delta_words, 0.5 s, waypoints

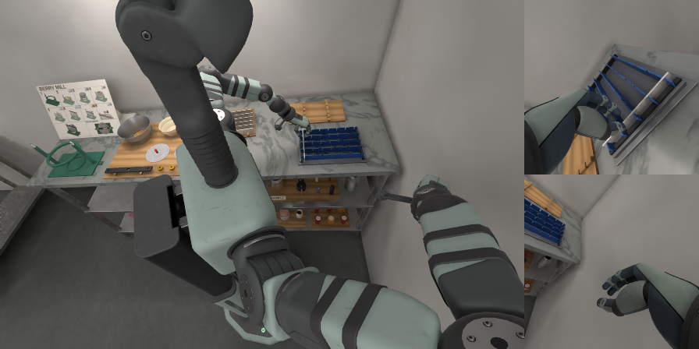R 317 560 293, 11 99 13, 63 -17 75, 14, tips 13 26 105, 20 53 106, 5 52 106, -9 34 55. L 78 795 780, 3 100 0, -100 3 8, 11, tips 12 -28 105, 20 -52 105, 5 -51 106, -8 -34 53. Base. Camera 862, -11 81 58, 99 13 0

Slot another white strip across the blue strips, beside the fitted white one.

R left 1 open 1t499500500i500500500m500499500r500500499 L left 116 up 10 away 81 ccw 32 open 4t500503499i500499500m500498499r500500501 B500500500
